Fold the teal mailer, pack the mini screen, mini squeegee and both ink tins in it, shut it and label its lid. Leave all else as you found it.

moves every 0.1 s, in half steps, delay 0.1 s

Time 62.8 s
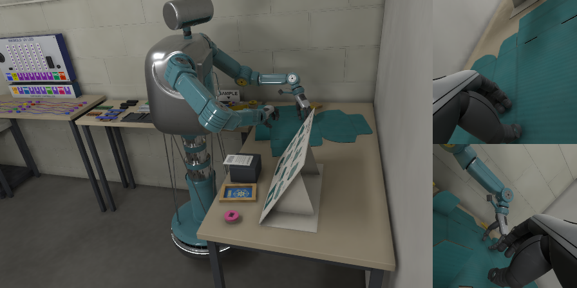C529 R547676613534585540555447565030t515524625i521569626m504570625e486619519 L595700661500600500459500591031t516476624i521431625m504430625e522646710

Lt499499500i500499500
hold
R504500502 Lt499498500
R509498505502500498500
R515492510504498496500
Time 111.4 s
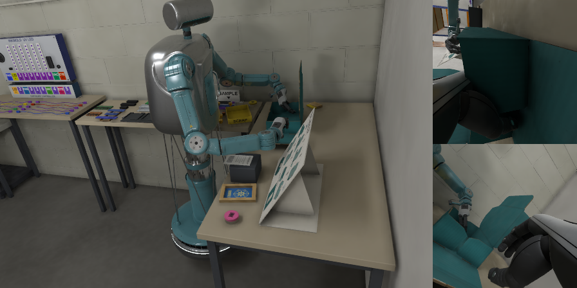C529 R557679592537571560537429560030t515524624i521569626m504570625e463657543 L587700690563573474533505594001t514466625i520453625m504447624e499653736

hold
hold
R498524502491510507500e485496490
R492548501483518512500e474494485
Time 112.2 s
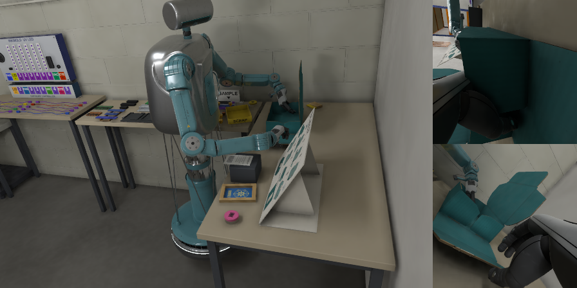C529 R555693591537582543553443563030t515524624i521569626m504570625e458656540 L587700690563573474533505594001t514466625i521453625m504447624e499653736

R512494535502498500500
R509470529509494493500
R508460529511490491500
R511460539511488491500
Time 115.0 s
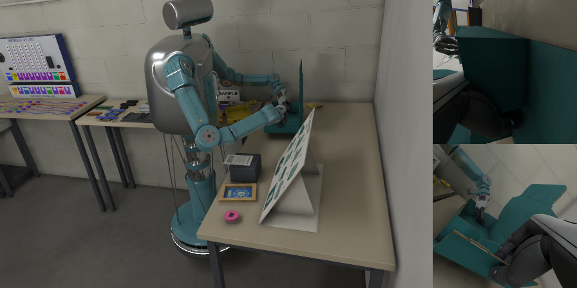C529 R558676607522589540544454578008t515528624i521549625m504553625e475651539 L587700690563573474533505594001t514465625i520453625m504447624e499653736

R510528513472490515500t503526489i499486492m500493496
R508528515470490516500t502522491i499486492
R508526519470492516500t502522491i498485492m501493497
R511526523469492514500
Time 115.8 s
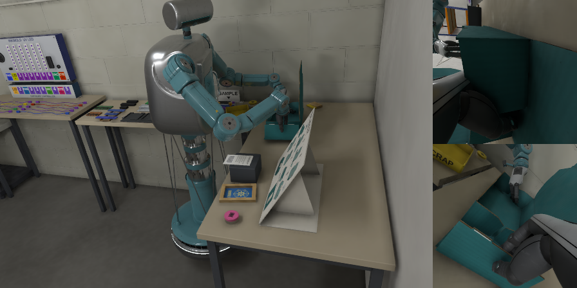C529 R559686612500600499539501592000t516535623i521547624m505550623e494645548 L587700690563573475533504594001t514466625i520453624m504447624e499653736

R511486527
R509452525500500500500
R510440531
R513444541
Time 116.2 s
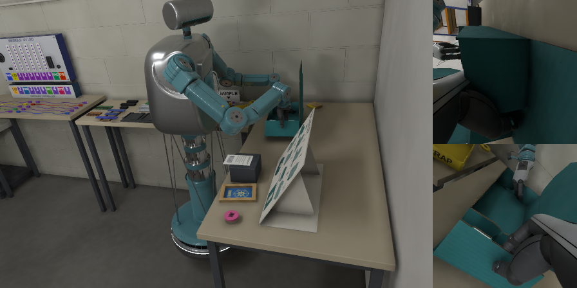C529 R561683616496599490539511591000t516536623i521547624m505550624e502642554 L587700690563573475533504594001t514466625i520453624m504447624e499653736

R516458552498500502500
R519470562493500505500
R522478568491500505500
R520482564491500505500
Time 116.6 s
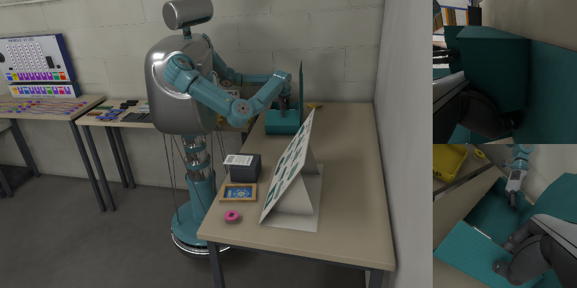C529 R563673626495599488539514591000t516536623i521547624m505550624e509637561 L587700690563573475533504594001t514466625i520453624m504447624e499653736

R513492541493500505500
R508498517
R504502504502500500500
hold
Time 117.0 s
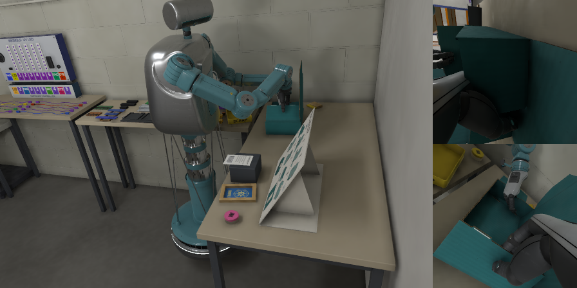C529 R565671634492598482539520590000t516536623i521547624m505550624e514633571 L587700690563573475533504594001t514466625i520453624m504447624e499653736

hold
R494508468515500494500t503517494i498487493m500495497
R484512433531500488500t501506498i499495498m500498499
R480516414539500485500t500499500i500501500m500501500
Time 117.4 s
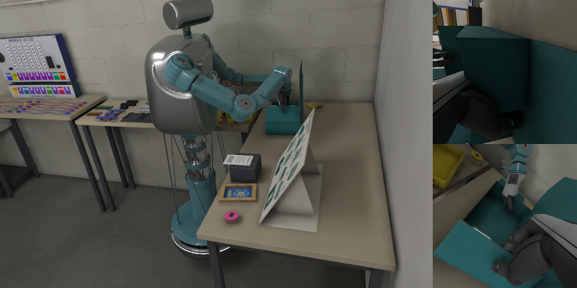C529 R564671630495599489539512591000t516536623i521547624m505550624e512635567 L587700690563573475533504594001t514466625i520453624m504447624e499653736

R480516420537500486500t500499500i500501500m500501500
R490514451527502489500t500498500i500502500m500502500
R498512480517502492500t500498500i500502500m500502500
R501510494511502495500t500494500i501508500m500508500
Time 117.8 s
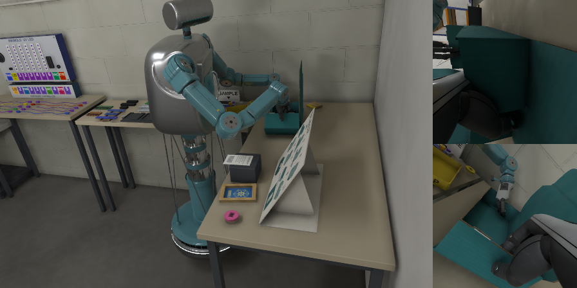C529 R561674617505599512540487591003t516533623i521550625m505553624e496644549 L587700690563573475533504594001t514466625i520453624m504447624e499653736

R502510496510502497500t500488501i501518501m500515501
R504510496508502499500t500484501i500522501m499516501
R504508496508504497500t500482501i499522501m499518501
R504508496508504497500t500482501i499520500m499519501
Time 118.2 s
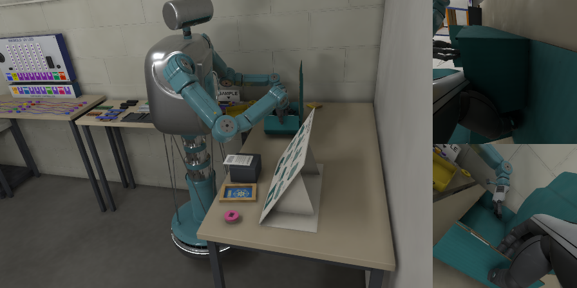C529 R561675616508598519541480589034t515519624i522569626m505568625e492646547 L587700690563573474533504594001t514466625i520453624m504447624e499653736

R502510496510504497500t500482500i500519500m500520500
R504512498511504495500t500482500i500518500m500520500
R502514498511504495500t500482498i500517499m500519499
R504514498513504494500m500513500
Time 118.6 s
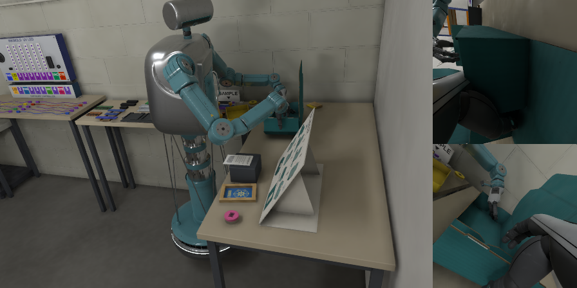C529 R561677616512596526542471586082t515496625i521594626m504593626e488649546 L587700690563573474533504594001t514466625i520453625m504447624e499653736

R504514498513506494500t500496499i500506499
R504514500511506493500t500501501 L496532498
R502512500511504493500
R504512500511504495500
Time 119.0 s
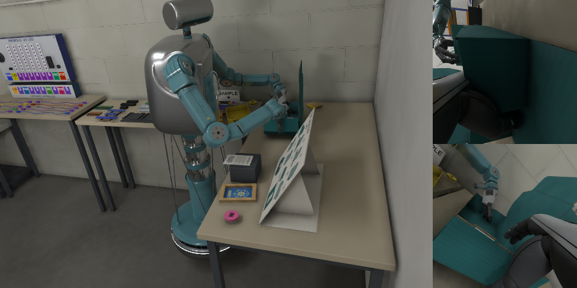C529 R561679616518592534544461581096t515490623i521603625m504603626e483652546 L587700690563573474533504594001t514466625i520453625m504447624e499653736

R504514500511504495500
R504512504511504493500
R504512504511504493500
R504512504511504495500
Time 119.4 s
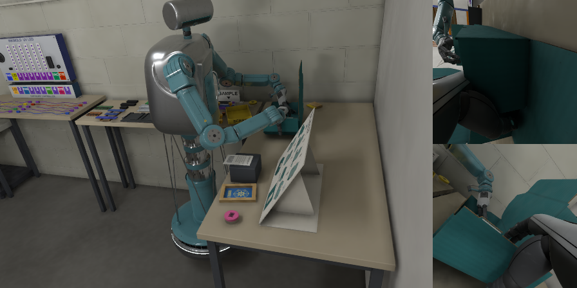C529 R562681616524588541544452576096t515491624i521603625m504603626e479654546 L587700690563573474533504594001t514466625i520453625m504447624e499653736

R504512502511504495500
R504512502511504495500
R504510502509504495500e488508503
R502508502506502497500
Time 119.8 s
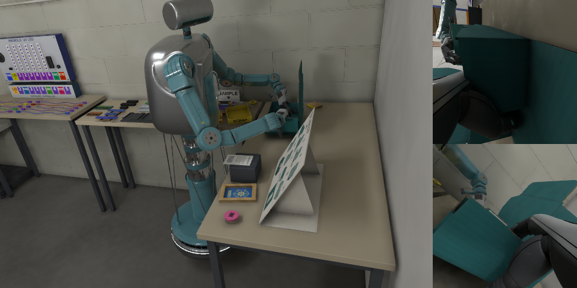C529 R562683616529583548544444570096t515491624i521603625m504603626e475657549 L587700690563573474533504594001t514466625i520453625m504447624e499653736

hold
hold
hold
R502504518509502489500
R502506532518506480500
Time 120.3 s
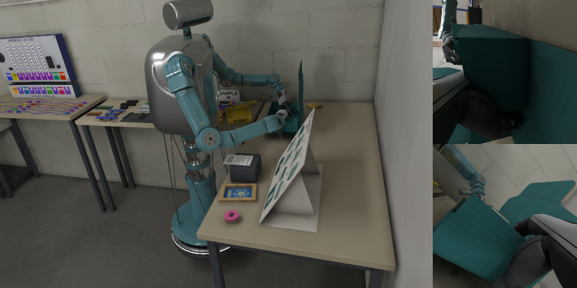C529 R562684616530582549544442569096t515491624i521603625m504603626e474657548 L587700690563573474533504594001t514466625i520453625m504447624e499653736

R500498536519506478500
R502484536518504478500
R507474539514504480500
R507472543510504483500
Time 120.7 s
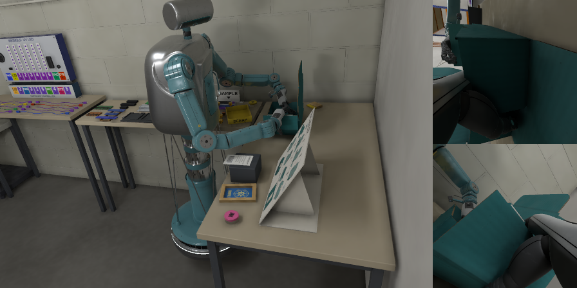C529 R563682623544569558535428559096t515490624i521603625m504603626e469663557 L587700690563573474533504594001t514466625i520453625m504447624e499653736

R510476547506502483500
R510484547504502485500e503506528
R508492531501502492500
hold
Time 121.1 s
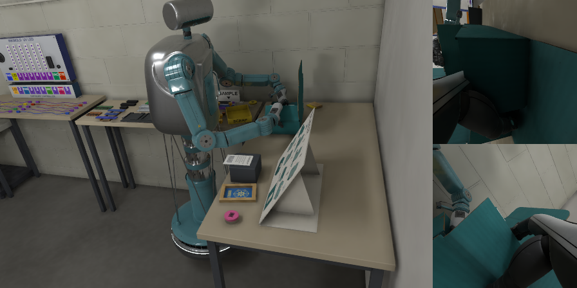C529 R564676633553559560527421554096t515489623i521603625m504603626e468665565 L587700690563573474533505594001t514465624i520453625m504447624e499653736

Rt501503501
R502502502502500500500
Rt501504501
hold
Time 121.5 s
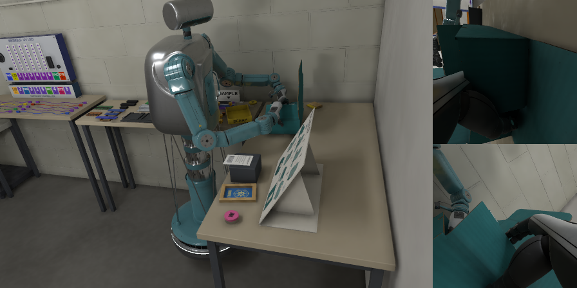C529 R564675634554559560526420554096t515489623i521603625m504603626e469665565 L587700690563573474534505594001t514465624i520453625m504447624e499653736

R504502504t501504501
Ri500501500m500501500
R500500500505496495500t502502501i500502500m500502500
R497498494513494490500
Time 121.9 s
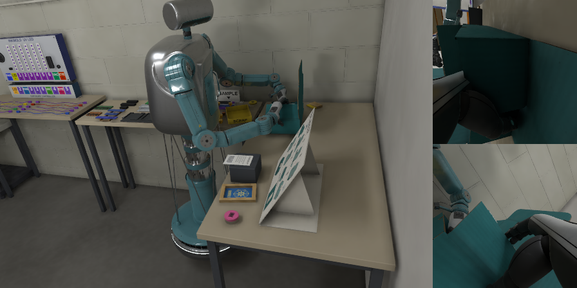C529 R564675634554558560526420554096t515490623i521603625m504603626e469665565 L587700690563573474534505594001t514465624i520453625m504447624e499653736

R497496492517494490500t502501500
R497496494517494490500
R500500498511496493500
hold
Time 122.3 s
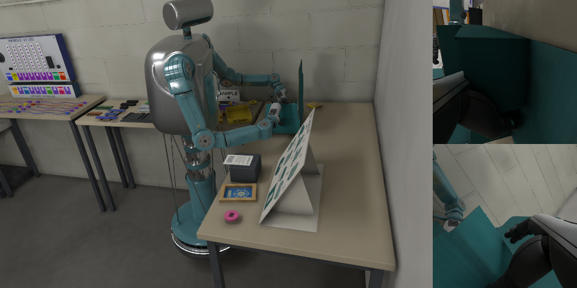C529 R563674633555548568518413546096t515489623i521605625m504605626e467666570 L587700690563573474534505594001t514465624i520453625m504447624e499653736

hold
R502506498502502498500t500509503i500497501m500498500
R499512492503506494500t500514502i500492501m500493500
R495514495503504488500t500516501i500488500m500489499
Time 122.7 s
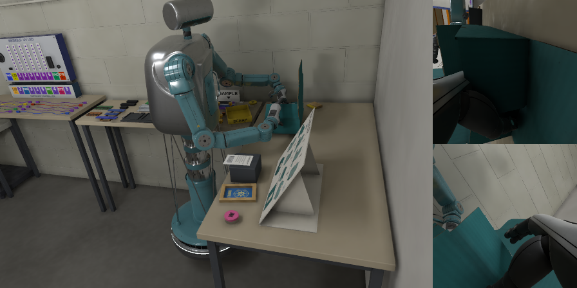C529 R563674632556545570516412544096t516490623i521604625m504605626e467667571 L587700690563573474534505594001t514465624i520453625m504447624e499653736

R494510499498502484500t500511500i500489500m500489500
R494508503496500482500t500509500i500490500m500488500
R496508502494500483500t500512500i500488500m500488500
R498512504490500485500t501512500i500489500m500488500e499498492
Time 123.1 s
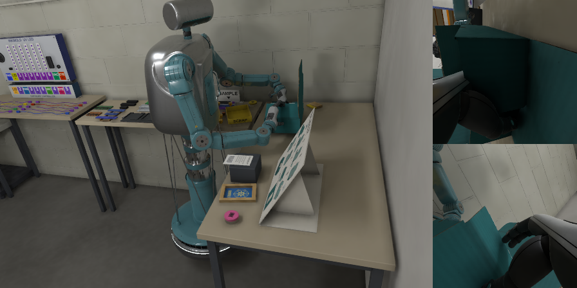C529 R561676631562539568507411545072t515503624i521590626m504591625e464667575 L587700690563573473534505594001t514465624i520452625m504447624e499653736

R501512506484502488500t501505500i500499500m500499500e501498478
R503512508483504490500t502517498i500492499m500495499e500498482
R505510507481504490500t503532494i499481497m500490498
R507512507481500496500t504541488i499474494m500485497
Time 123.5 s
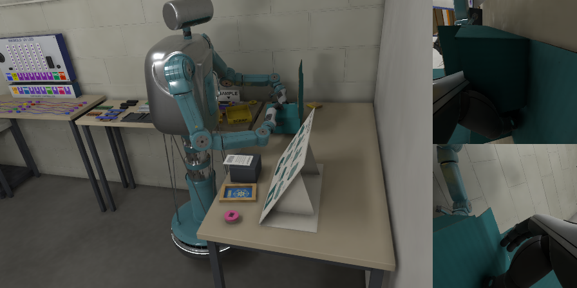C529 R561678631566539564499415552056t515511625i521582626m504583625e464667572 L587700690563573474534505594001t514465624i520453625m504447624e499653736

R509514509480498504500t504532490m500488497
R514516514479500509500t504521494i500487497m500491499
R514518516475502511500t504509499i500493499m500498501 L496534496
R514520518473502513500t503501501i501499501m500502502
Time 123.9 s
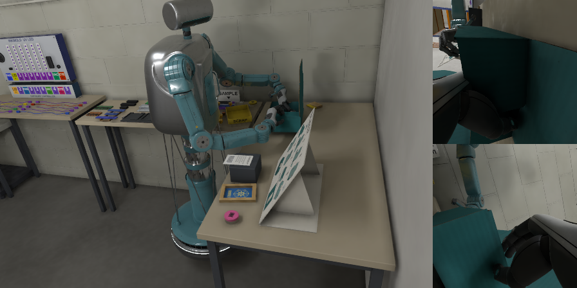C529 R562680631568547557499423564020t513532621i520567623m505568622e465666567 L587700690563573473534505594001t514466625i520453624m504447624e499653736

R516520518469502514500t503496502i501504502m500505502
R514522516467502512500t503497501i501505501
R514522514467502512500t503498501m500503501
R512524513467502514500t503500500i500501500
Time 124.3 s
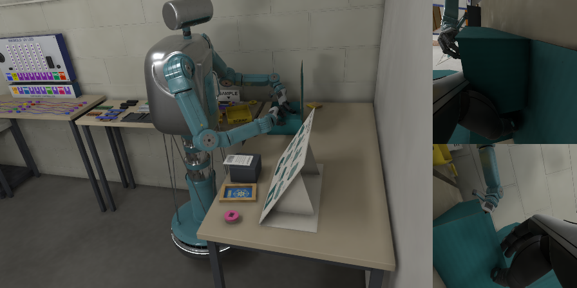C529 R564684632564565541508442581029t513525624i521569625m504570624e472662558 L587700691564573475532504595002t514468625i520456624m504447624e499653736

R513524509468502516500t502500500m500502500
R513526507468504516500i500499500
R513526505467506514500t501501500i500499500
R508520501479504509500t501501500
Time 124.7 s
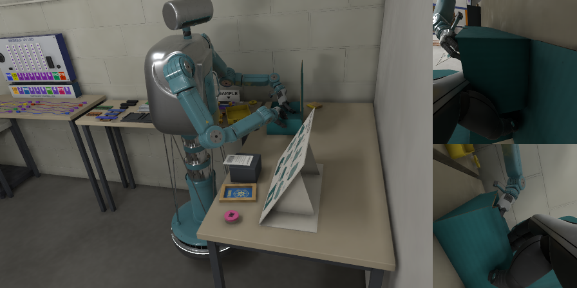C529 R565688633558578523514463592036t514522624i521573625m504572625e478660559 L587700691564573476532504595002t514468625i520456624m504447624e499653736

R506510499t501500500
Ri501499500
hold
R506506499498500500500t499504500i500496500 Lt503482495i500502499m500502500
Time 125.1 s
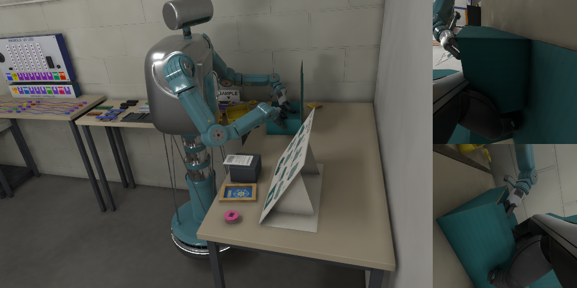C529 R566690633555582515516472594037t515521624i521574625m504572625e480660562 L587700691564573475532504595002t514468625i520455624m504447624e499653736

R516514502492498499500t499511498i500491499m500497500 Lt504470489i499510495m500506498
R525520507484498498500t500512498 L494532497t506459480i498518489m501510495
R521522508484502498500t500513497i500491498m500496499 L494526497495504495500t507458478i498519488
R513518507485506496500t501515497m500497499 L494518499496504496500
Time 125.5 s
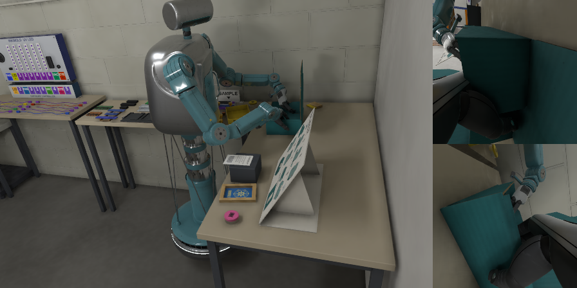C529 R569692633556582509515479597031t514523624i521569625m504570625e482660563 L587700691564573476532503595000t514466625i521455624m505453621e499653736

R507520505485508496500t501516496 L494512499498504498500
R507518505485510494500t502516496i500496499m500498500 L494504499498502498500
R504516502487508495500t503516496i500495499 L496496498498502500500
R502512500492506499500i499494499 L498490496500502500500
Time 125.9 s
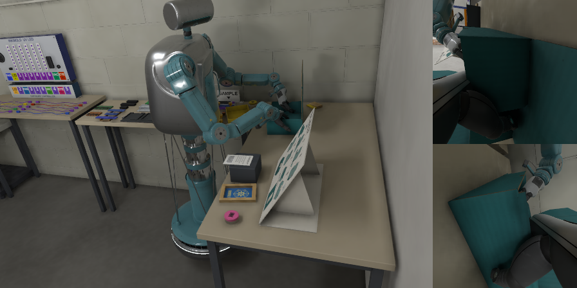C529 R570695632559580498520488597026t513526623i521567624m505567624e481661567 L587700692563574477532503595000t514465624i521454624m506452622e499653737

R502510498494504499500t504517496i499491498m500497499 L500490496
R502508498494504499500t504517496i500490498 Lt506461480i498522487
R500506498496502498500t504517495i500489497m500496499
R500504496500500498500t504518495i500488497
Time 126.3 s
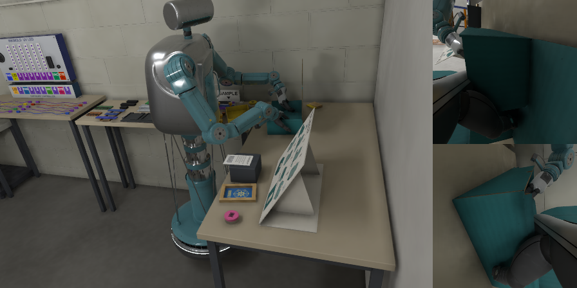C529 R570696631561579491524493597020t513530623i521565624m505565623e480662570 L587698692563574477532502595000t515464624i521453624m506452622e499652737

R499502494504496498500t504518495i499488497m500496500
R499500494508494499500t504518494i499487496m500496499
R499498492510494499500t504519494i499486496m500494499
R499498492508494497500t504519493i499485495m500494498
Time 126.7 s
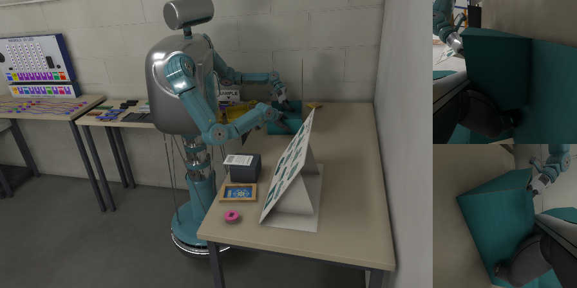C529 R570696630562578495521490597014t513534622i521563624m504563624e480662567 L587698692563574477532502595000t515464624i521453624m506452622e499652737

R499498492508494497500t504520493i499485495m500493498
R499496494508494497500t504520493i500485495m500493498
R500496496508494497500
R500498498506496499500t503520492i500485494m500493497 Lt505463481i498524486m499507496
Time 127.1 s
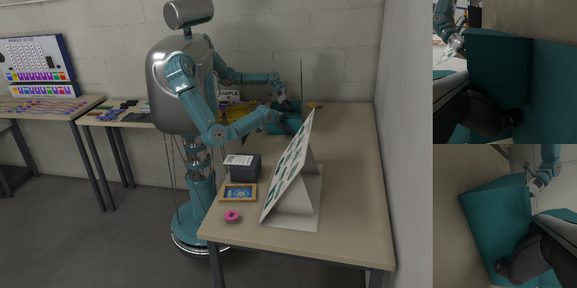C529 R570695629564577502516484597007t514538622i521560624m504560624e480661562 L587698691563574476532503595000t514464624i521452624m506451622e499652737

Ri499485494m500492497
Rt503522490i499483493m500491496
Rt504523490
Rt504525488i498482492m501491496
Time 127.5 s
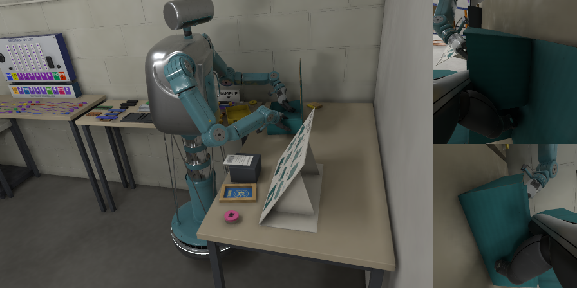C529 R570695628563577504515483597003t514539622i522557624m504559624e480660561 L587698691563574476532503595000t514464624i520452624m504451622e498652737

Rt504526488i497482492m501490496
Rt504527487i498481491
Rt505526488
R498506502494498501500t504520492i499485494m500493497
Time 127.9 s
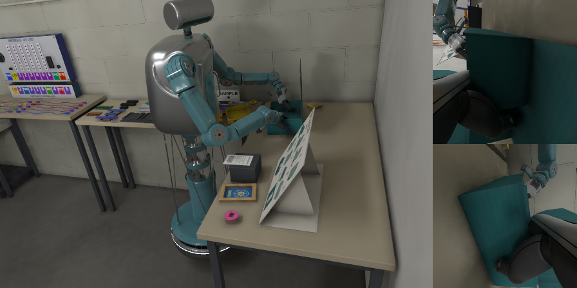C529 R570695628563577504515483597003t514539622i523557624m505558624e480660561 L587698692563574476532503595000t514464624i520453624m504451622e498652737

R498512504488498503500t502516494i496488495m499494498
R500516504486500504500t501514495i496490496m499496498
R500518504484500504500t501512496i497492497m500497499
R500522502484500504500t502511496i498494497m500498499
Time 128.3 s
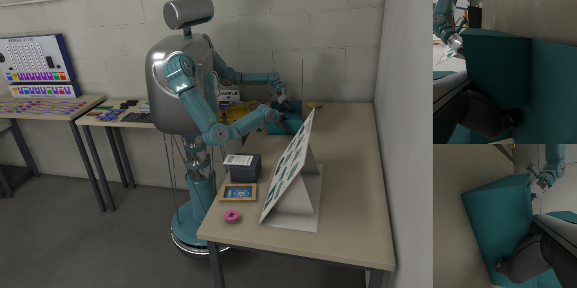C529 R570696629562578498515490598004t514538623i522556624m504557624e481660562 L586699692562575477532503595000t514464624i520453624m504451622e499652737

R500526502484500504500t503510497i499495498m500499500
R500528500483498506500t503510497i500496499 Lt504463481i498524485
R500532498483498506500t503510497m500501500
R500532498482500504500t503510497i500497499m500500499
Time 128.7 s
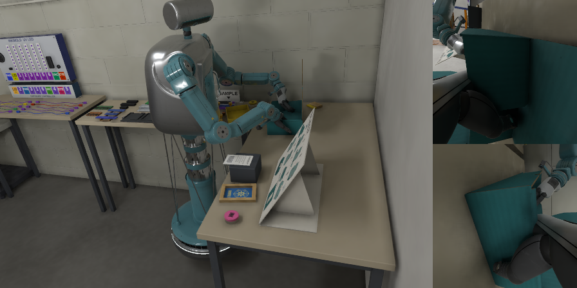C529 R570698629559580490515501599005t513536623i520556624m504557624e484659566 L586698692562575477532503595000t514464624i520453624m504451622e499652737

R498534496484500502500t503510497 L502500498
R497532494490498499500
Rm500500501
Rt502510497 Lt503463481m501508495
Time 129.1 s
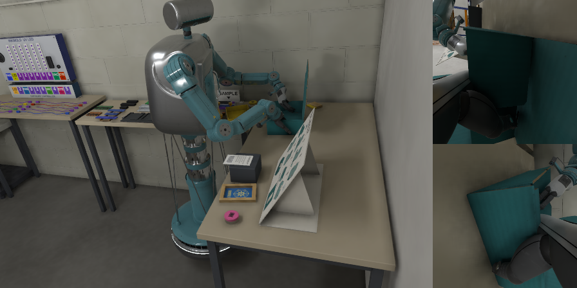C529 R570699630557581483516509598006t514535624i520556624m504557623e486659569 L587698691563574476532503595000t514464624i520452624m503451622e499652737

R499526492498498496500i500498499
hold
hold
R497526492
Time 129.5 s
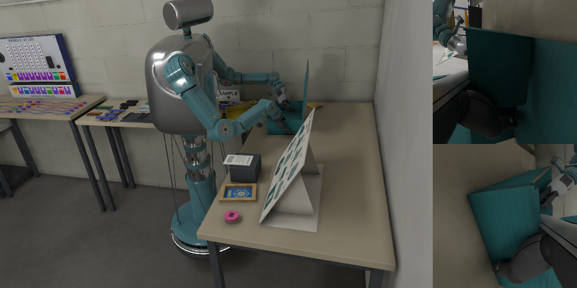C529 R570699630556581483516510598006t514535624i520556623m504557624e486659569 L586698691563574476532503595000t514464624i520452624m502452622e499652737

R497528490 Lt502471488i498519490m502507496
R497532490 Lt500490497i499507497m501502499
R497534488 Lt500501500i500499500m500499500
R497536488 Li500499500m500498500
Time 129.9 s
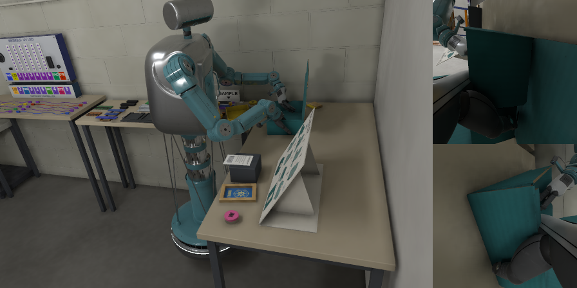C529 R570699630557581483516509598007t514534624i520555623m504557624e486659569 L586698691563574476532503595000t514465625i520452624m502451622e499652737

R497538488 Lt500501500i500498500m499498500
Lt500501500i500498500m499498500
R496538486 Lt500504499i500492500m499494500
Lt501504499i500490500m500492502
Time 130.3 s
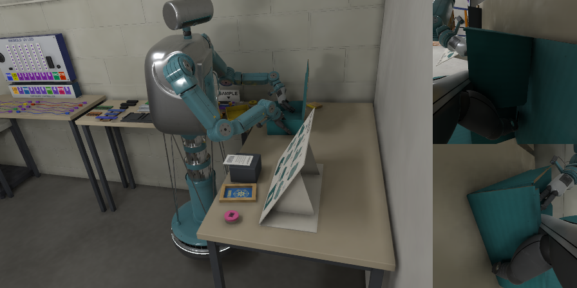C529 R570699630556581483517509598007t514534624i520555623m504557624e486659569 L586698691563574476533503595003t514467625i520449625m502449622e499652737

Lt501502500i501491501m501492503
R496540486 Lt501499500
Lm502497501
L502498502500500502500t501498500
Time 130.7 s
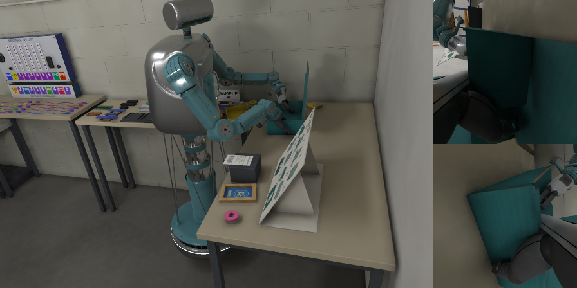C529 R570699630557581483517509598007t514534624i520555623m504557624e486659569 L586698691563574476533503595015t514469624i521439625m502440625e499652737

L500494502
L500490502500500502500
L498492502
L500496502502500502500
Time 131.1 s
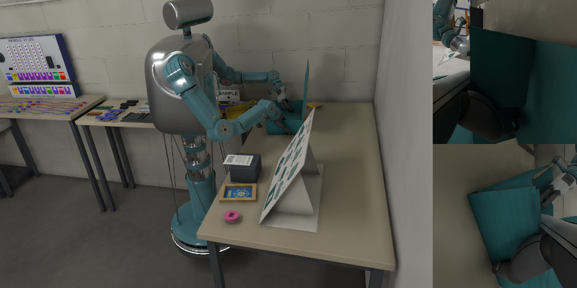C529 R570699630557581483516509598007t514534624i520555623m504557624e486659569 L586696692562575476532503595014t515468624i521439625m504439625e499652738

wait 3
R496542486
L504502500
L506504499
hold
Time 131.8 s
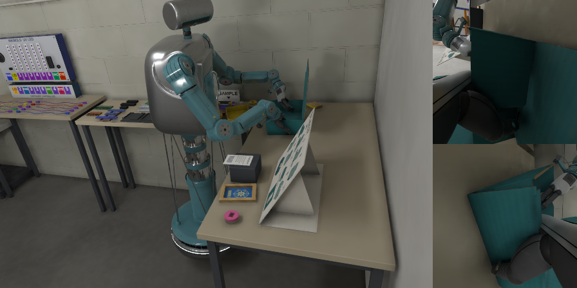C529 R570699630557580484516508598007t514533624i520554622m504557624e486659569 L586696692562575477532502595014t515468624i521439625m504439625e498651739

hold
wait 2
R496540484494496499500t502510497i501500501m500501500
Ri501501501
R496542484494498499500t502509497
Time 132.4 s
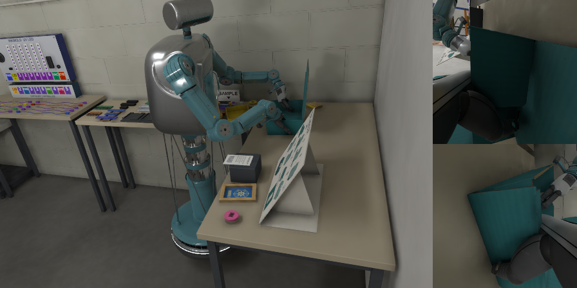C529 R570699630557580483516509598007t514533624i520555623m504557624e486659569 L586696692562575477532502595014t515468624i521439625m504439625e499651738

R496542484494498499500
R496542484492498499500
hold
R496542484492498499500t501509498
